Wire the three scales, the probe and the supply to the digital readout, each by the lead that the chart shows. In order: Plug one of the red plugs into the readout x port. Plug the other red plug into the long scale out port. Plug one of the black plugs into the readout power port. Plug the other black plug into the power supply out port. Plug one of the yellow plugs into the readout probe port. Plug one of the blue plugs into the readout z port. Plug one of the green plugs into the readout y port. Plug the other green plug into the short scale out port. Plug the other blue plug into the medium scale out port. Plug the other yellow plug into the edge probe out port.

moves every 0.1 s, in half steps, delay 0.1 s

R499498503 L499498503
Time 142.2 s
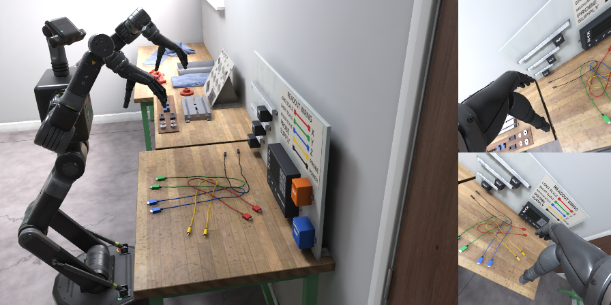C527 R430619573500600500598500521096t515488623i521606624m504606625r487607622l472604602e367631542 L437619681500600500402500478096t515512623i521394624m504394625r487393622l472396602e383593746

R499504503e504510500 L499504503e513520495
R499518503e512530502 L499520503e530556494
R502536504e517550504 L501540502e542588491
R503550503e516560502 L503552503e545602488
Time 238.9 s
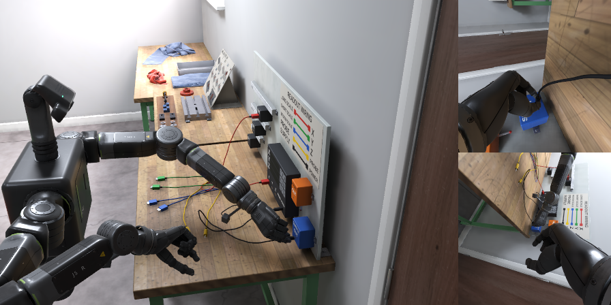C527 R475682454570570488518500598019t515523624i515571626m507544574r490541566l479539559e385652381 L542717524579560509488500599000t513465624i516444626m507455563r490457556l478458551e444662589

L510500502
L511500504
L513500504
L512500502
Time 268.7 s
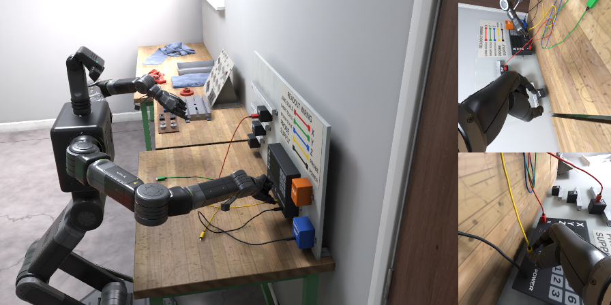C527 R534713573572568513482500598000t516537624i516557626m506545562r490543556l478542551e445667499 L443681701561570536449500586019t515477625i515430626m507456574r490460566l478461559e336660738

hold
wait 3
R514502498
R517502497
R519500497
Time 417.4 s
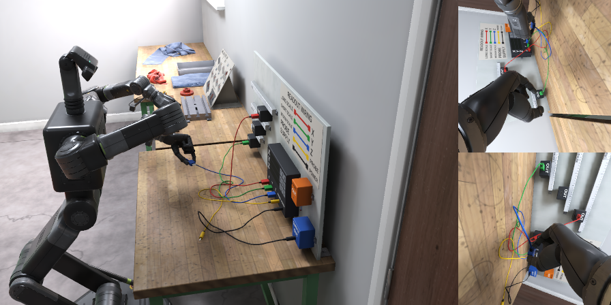C527 R457699627548562438579500562008t515531625i515562626m507545563r490543556l478542551e449636578 L438682701562570536450500586020t515478624i515429625m507456574r490459566l479461560e331668736

R516480539502462500500e513514474
R517480542502462500500e515522472
R523480543502460500500e513520472
R531482544500460498500e514522466
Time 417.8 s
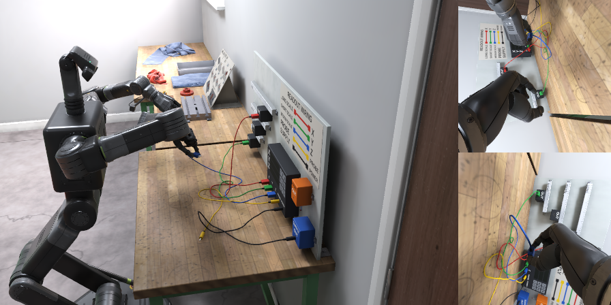C527 R461695637563562454559500581008t515531625i516562626m507545563r490543556l478542551e452639573 L438682701562570536450500586020t515478624i515429625m507456574r490459566l479461560e331668736

R543482546500460498500
R552484550502462500500
R564484554502462500500
R572486555502460500500
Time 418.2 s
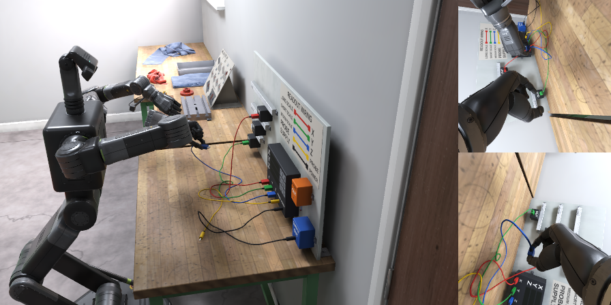C527 R467692646573561470537500593008t515531625i516562626m507545563r490543556l478542551e454642566 L438682700562570536450500586020t515478624i515429625m507456574r490459566l479461560e331668736

R578486556502460500500
R580486556502460500500e502500490
R581488559500460500500
R583488557500462500500
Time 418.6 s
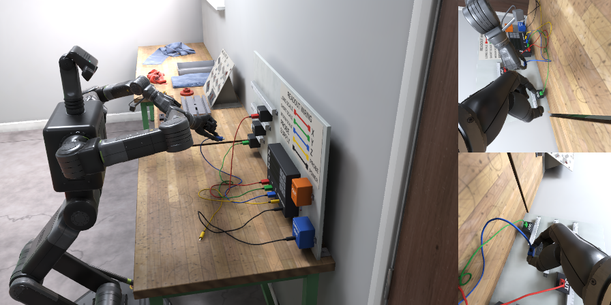C527 R484689660579562494508500600008t515531625i516562626m507545563r490543556l478542551e455643562 L438682700561570536450500586020t515478624i515429625m507456574r490459566l479461560e331668736

R581492549502470502500
R575496537504478503500
R565500523502486500500
R552502515502492500500
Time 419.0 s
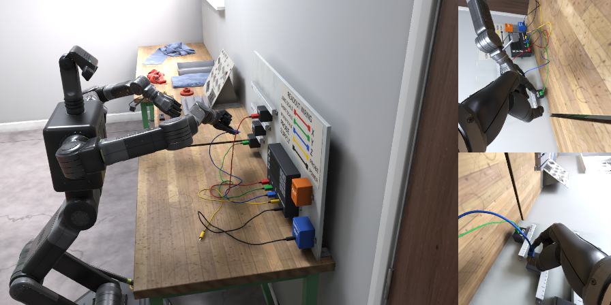C527 R501687672578562511486500599008t515531625i516562626m507545563r490543556l478542551e454643566 L438682701561570536450500586020t515478624i515429625m507456574r490459566l479461560e331668736

R539502507t503515496i501485495
R526502502
R512500500
hold
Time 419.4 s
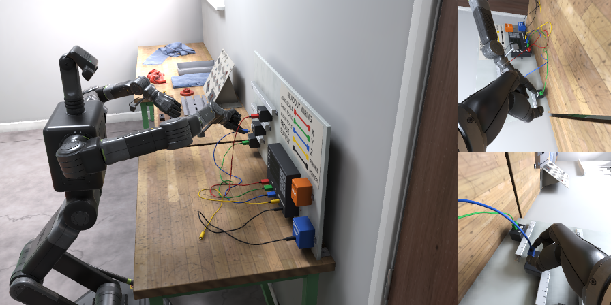C527 R509688674577562514483500598008t516530625i515562626m507545563r490543556l478542551e454645571 L438682701561570536450500586020t515478624i515429625m507456574r490459566l479461560e331668736

hold
hold
hold
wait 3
R504496499501494494500e504512503
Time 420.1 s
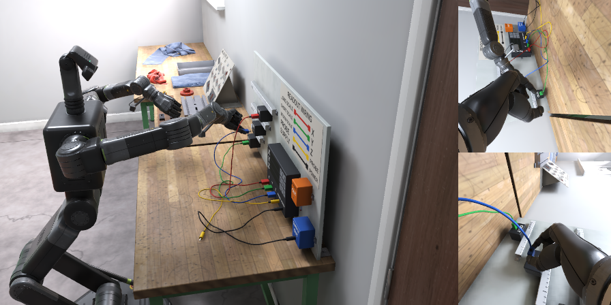C527 R510688674577562514483500598008t516530625i515562626m507545563r490543556l478542551e453645571 L438682701561570536450500586020t515478624i515429625m507456574r490459566l479461560e331668736

R512496500500490490500
R516498499499492492500t501515495e502518502
R512496500e501518506
R508498499e501520506
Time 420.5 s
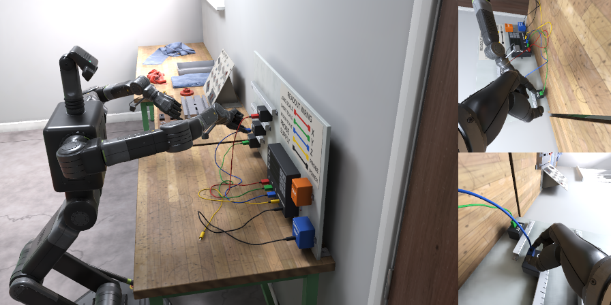C527 R512688675579558518478501598008t516530625i515562626m507545563r490543556l478542551e454647571 L438682701561570536450500586020t515478624i515429625m507456574r490459566l479461560e331668736

R504498501e499518504
R502496498e499510504
hold
Rt500515496
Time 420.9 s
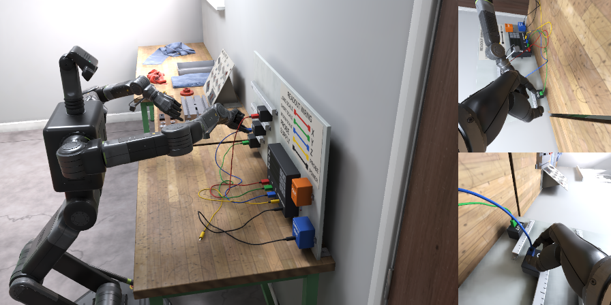C527 R513688675579558518478501597008t517530624i515562626m507545563r490543556l478542551e454651571 L438682701562570536450500586020t515478624i515429625m507456574r490459566l479461560e331668736

hold
hold
R505498497498498500500t500518494i503482493
R509498497498494500500t500524491i504477490e499510504
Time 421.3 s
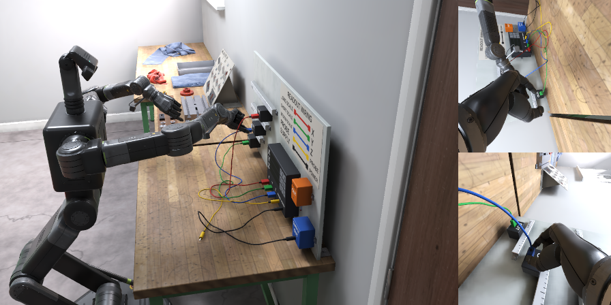C527 R513688675579558518478501598008t516530625i515562626m507545563r490543556l478542551e454651571 L438682701561570536450500586020t515478624i515429625m507456574r490459566l479461560e331668736

R511498498496492497500i504476490e499516504
R511500496494492499500t500525491e497516504
R511498498496494499500t500524491e498508510
hold
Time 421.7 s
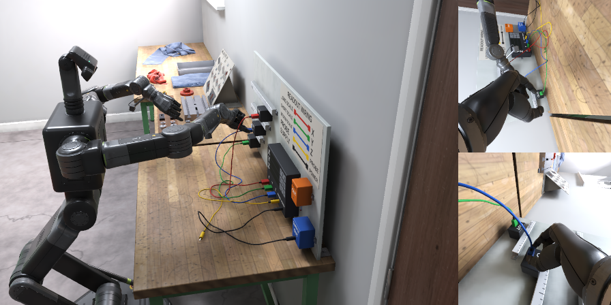C527 R514688675579559520473504596007t517531624i515561625m507545563r490543556l478542551e454653571 L437682700562570536450500586020t515478624i515429625m507456574r490459566l479461560e331668736

hold
hold
R508500499502504498500t500527490i505474489
R510500500504506499500t500529488i505472487
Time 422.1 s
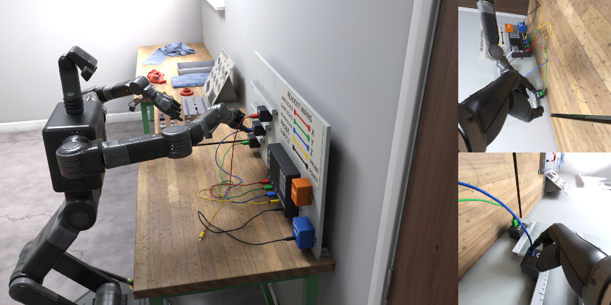C527 R514688675578559520472504596007t517531624i516561625m507545563r490543556l478542551e454653572 L437682700562570536450500586020t515478624i515429625m507456574r490459566l479461560e331668736

R511500498502506500500t500530488
Rt500529488
R512502500502502500500i505471487
R512502500506500499500
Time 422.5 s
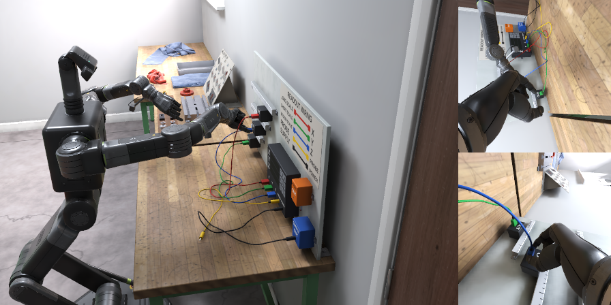C527 R514688675579559518475503597007t517531624i516561625m507545563r490543556l478542551e454653572 L437682700562570536450500586020t515478624i515429625m507456574r490459566l479461560e331668736

R512502500504498499500
R513500498498496500500
R514502498494496499500
R514502498496496499500
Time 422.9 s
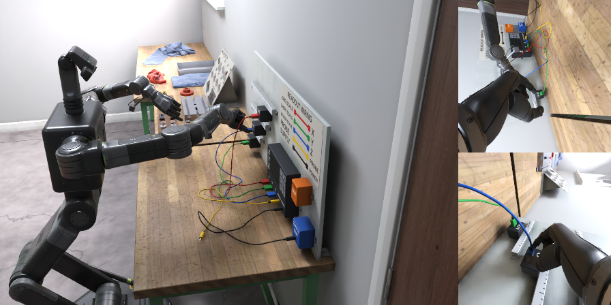C527 R514687675579559520474502597007t517531624i517561625m507545563r490543556l478542551e454653572 L437682700562570536450500586020t515478624i515429625m507456574r490459566l479461560e331668736

hold
Rt498529489
hold
hold
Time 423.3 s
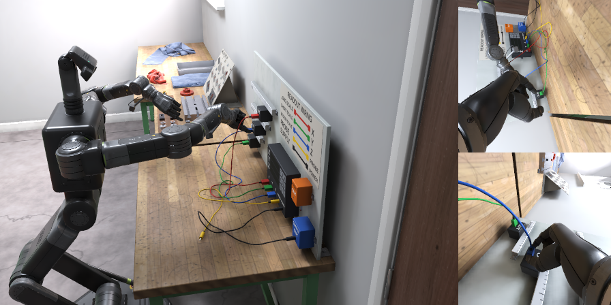C527 R514688675578559520473504596007t518531624i517561625m507545563r490543556l478542551e454653572 L437682700562570536450500586020t515478624i515429625m507456574r490459566l479461560e331668736

R511500498500502498500t497525491i503475489
R509502497502504498500t497522492i503478491
R507502497503504496500t496520493i502480492
R505502497503504494500t496519494i500482493
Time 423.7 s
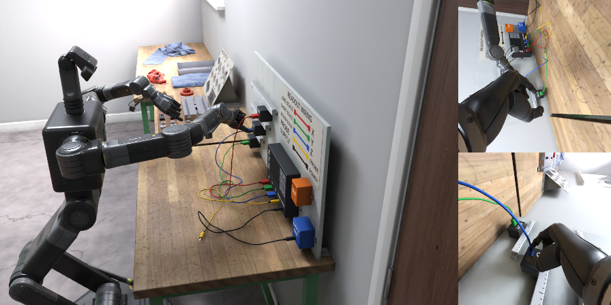C527 R515688675579558519474503597007t518530624i520561626m507545563r490543556l478542551e454653572 L437682700562570536450500586020t515478624i515429625m507456574r490459566l479461560e331668736

R502502498504502490500t496518495i499483494e503512496
R502502498502502486500t497517495
R505502497503500484500t497517495i501484494
R505500497503500484500t498516495
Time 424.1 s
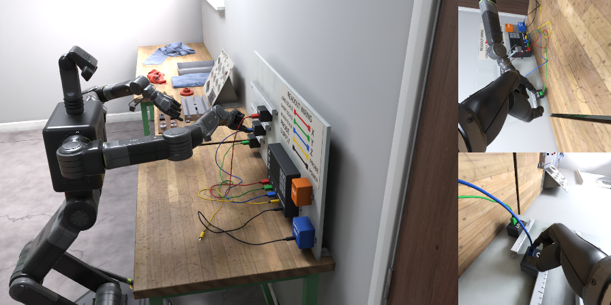C527 R514688675583552519476503597008t516530625i516561625m507545563r490543556l478542551e454655570 L437682700562570536450500586020t515478624i515429625m507456574r490459566l479461560e331668736

hold
R507500497501500494500i502485495
hold
R507498497
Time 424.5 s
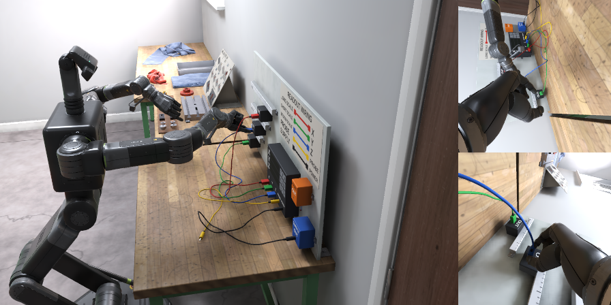C527 R514688675586547520476503597008t516530624i516561625m507545563r490543556l478542551e455657569 L437682701562570536450500586020t515478624i515429625m507456574r490459566l479461560e331668736

hold
R509498497502502500500t500525491i504477490r500500501
R511500498502504500500t501537483i506466482m500500501
R512500500t501538483i505465481
R512502500m500501500
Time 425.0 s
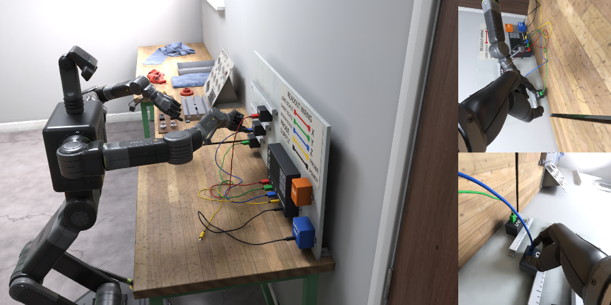C527 R514688675586547519477502597007t517530624i519561625m507545563r490543556l478542551e455657569 L437682700562570536450500586020t515478624i515429625m507456574r490459566l479461560e331668736

R514500498t501537483r500500499
Rt502537483
hold
hold
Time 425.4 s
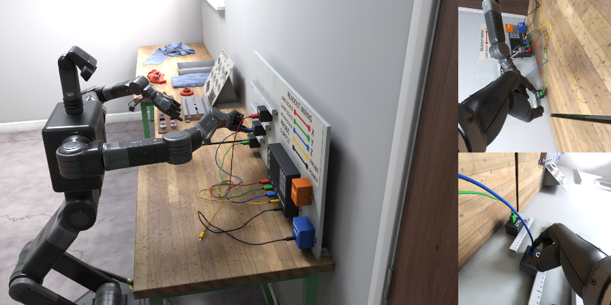C527 R514688675586547519478503597007t516531624i517561625m507545563r490543556l478542551e455657570 L437682700562570536450500586020t515478624i515429625m507456574r490459566l479461560e331668736

R516500499504502499500
R518500499508504499500
R521502498
R521502498502502500500
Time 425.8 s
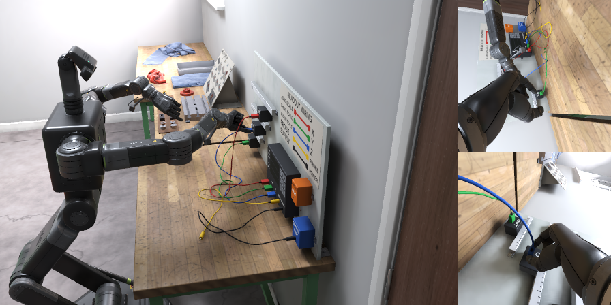C527 R514688676587546519479500598007t516531624i517561625m507546563r490543556l478542551e455659570 L437682700562570536450500586020t515478624i515429625m507456574r490459566l479461560e331668736

R520504501500508500500
R520502501500514500500t504537482
R520504499500508498500
R521506498500498498500
